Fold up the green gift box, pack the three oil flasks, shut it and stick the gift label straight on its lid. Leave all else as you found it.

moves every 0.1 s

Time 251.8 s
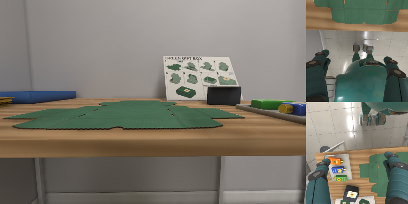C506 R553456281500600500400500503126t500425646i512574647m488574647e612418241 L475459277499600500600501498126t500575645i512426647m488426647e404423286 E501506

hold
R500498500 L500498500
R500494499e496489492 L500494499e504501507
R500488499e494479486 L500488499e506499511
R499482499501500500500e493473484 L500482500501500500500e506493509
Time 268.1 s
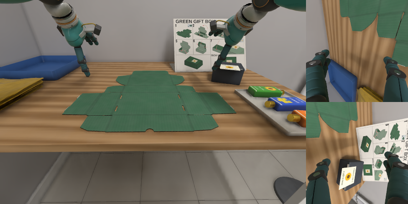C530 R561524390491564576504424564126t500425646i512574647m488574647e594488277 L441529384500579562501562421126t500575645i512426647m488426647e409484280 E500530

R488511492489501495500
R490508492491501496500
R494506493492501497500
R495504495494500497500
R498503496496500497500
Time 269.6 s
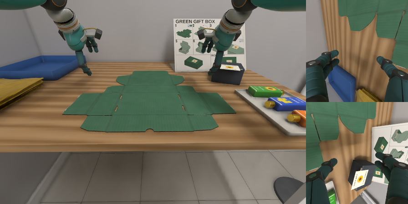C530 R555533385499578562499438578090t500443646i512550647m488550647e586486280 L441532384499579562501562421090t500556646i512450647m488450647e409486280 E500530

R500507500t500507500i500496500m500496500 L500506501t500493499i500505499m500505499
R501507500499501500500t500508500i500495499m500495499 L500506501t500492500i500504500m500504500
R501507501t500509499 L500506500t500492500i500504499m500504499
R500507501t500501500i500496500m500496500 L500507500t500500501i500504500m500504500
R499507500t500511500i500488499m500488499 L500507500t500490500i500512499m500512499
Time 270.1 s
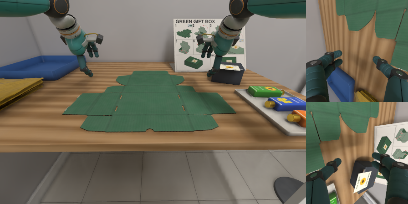C530 R555537385500579561499439579073t500452646i512543646m488543646e585488280 L441536384499579562501562421074t500548646i512457646m488457646e410488280 E500530

R500507500t500502499i500499499m500499499 L500507500t500497499i500501499m500501499
R500507500t500501500i500499500m500499500 L500507500t500497498i500498499m500498499
R500507500t500498499i500505500m500505500 L500507500
R500506500 L500507500
R500506500 L500506500
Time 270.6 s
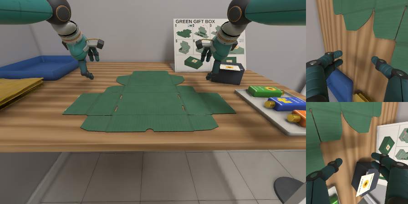C530 R555541385500579561499439579069t500456645i512542645m488542645e584490280 L441540384499579562501562421069t500544644i512458645m488458645e411489279 E500530

R500506500 L500506500
R500505500 L500505501
R500505500 L500505501
R500505500 L500504500
R500504500 L500504500
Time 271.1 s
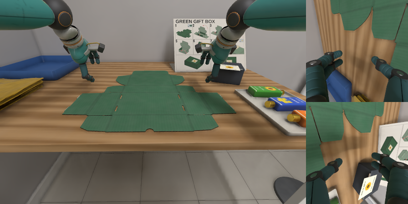C530 R555543385500579561499439579070t500456645i512542645m488542645e584491280 L441542384499579562501562421069t500544644i512457645m488457645e412491279 E500530

L500502500
hold
hold
R500514495 L500514494
R500526490 L501527488
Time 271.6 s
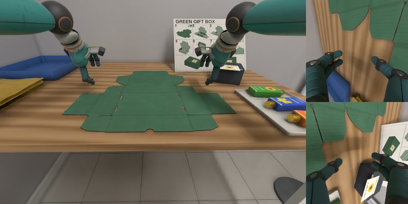C530 R555548383500579561499439579070t500456645i512542645m488542645e584493280 L441547382499579561501561421069t500544644i512457645m488457645e411492279 E500530

R500523491 L501525489
R499510494 L501510493
R500504485 L500503486500500501500
R501503474 L500503475
R502502470t500498500 L501502471
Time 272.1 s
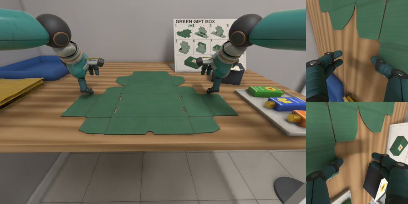C530 R555552374500579562499438579067t500458644i512542645m488542645e591498275 L442552373499579562501562421067t500542644i512457645m488457645e405497274 E500530

R501502470t500497500 L501502471t500502500
R501502468t500496500 L501502469t500503500e476501485
R501501466 L501502467t500504500
R501501465t500495500e524501483 L501501465
R501501465t500494500 L501501465t500505500
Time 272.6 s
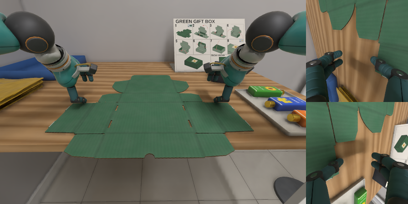C530 R555552357499579562500438579067t500458644i512542645m488542645e604500266 L442551356499578562501562422067t500542644i512457645m488457645e392498266 E500530

R501502467t500494500 L500501468t500506500
R501502470t500494500 L500502471t500506500
R502502476 L501502477t500506500
R501502482t500494500 L501502483
R501502489t500494500 L500502490t500506500
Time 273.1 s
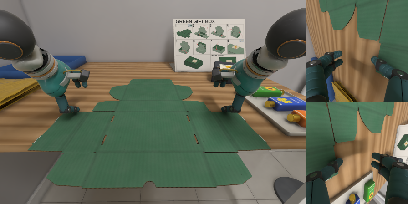C530 R555552344499579562500438579068t500457644i512542645m488542645e612501259 L442551343499578562501562422068t500543644i512457645m488457645e385499259 E500530

R500502495 L499502495
R500502498t500493501 L500502498t500507500
Lt500507501
hold
Lt500507501
R499501499t500493500 L500501501t500501497i500504495m500504495
R492491495497500500500 L501492504500503500500t500494492i500511486m500511486
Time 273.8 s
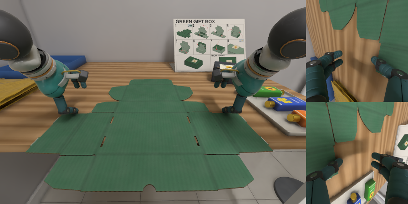C530 R555552343499579561500439579069t500457644i512542645m488542645e612501259 L442551342499579562501562421067t500543644i512459644m488459644e385499258 E500530

R482481490493500500500t500493500 L503482509500506501500t500490486i500510487m500510487
R470482482490500500500t500498500 L506480517502512502500t500487493i500502500m500502500
R460492473486500500500t500504500e477495522 L508490522502519503500t500486496i500506501m500506501
R454499467483500499500t500505500e470498524 L510496525501523504500t500504502i500501497m500501497
R451500466482500499500e464501524 L512496526502525504500t500506498
